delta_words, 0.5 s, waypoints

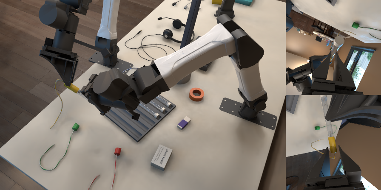R -223 540 523, -26 71 -66, 13 -65 -75, 31. L -153 582 486, -77 39 50, -45 21 -87, 14. Camera 724, 0 75 66, 100 0 0

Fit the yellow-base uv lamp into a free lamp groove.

R left 4 up 11 away 12 tipleft 1 L right 2 down 3 near 1 tipright 1 close 10
